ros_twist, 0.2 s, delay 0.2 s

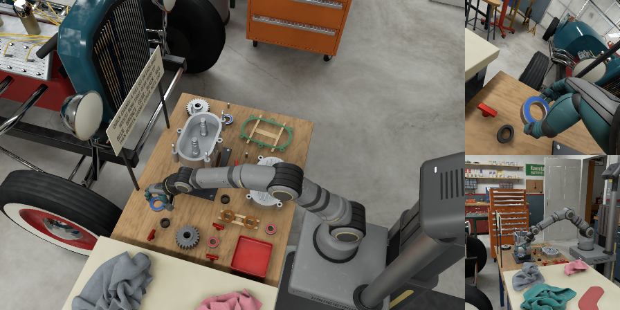R 679 51 849, 5 17 -98, 98 -21 1, 47, tips 13 9 105, 18 69 105, 3 69 105. Base. Camera 267 558 2028, 16 -54 -83, -96 -29 1

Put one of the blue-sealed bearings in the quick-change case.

twist: {linear: {x: -0.081, y: -0.096, z: 0.183}, angular: {x: -0.03, y: -0.01, z: -0.08}}
gripper: {position: 0.032}
thumb: {thumb_x: 0.000, thumb_y: 0.000, thumb_z: 0.000}
index: {index_x: 0.000, index_y: 0.000, index_z: 0.000}
middle: {middle_x: 0.000, middle_y: 0.000, middle_z: 0.000}
cmd_vel: {linear: {x: 0.000, y: 0.000}, angular: {z: 0.00}}
